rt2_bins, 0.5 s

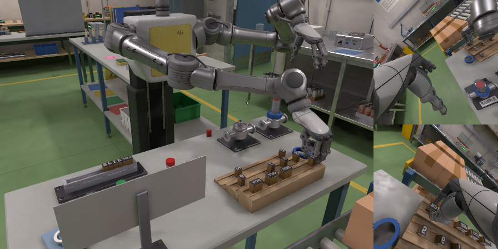R 855 52 76, 0 0 -100, 100 -4 0, 13, tips 15 30 134, 17 71 136, 7 47 80, -11 44 71. L 598 312 272, 0 0 -100, -100 0 0, 104, tips 9 10 133, 25 -112 135, 7 -113 135, -11 -113 131. Base. Camera 1262 -680 548, -75 50 -44, 56 83 -1

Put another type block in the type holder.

0 130 131 129 128 128 128 224 128 128 128 128 128 128 128 128 128 128 128 128 128 128 128 128 128 128 0 128 128 128 128 128 128 128 128 128 128 128 128 128 128 128
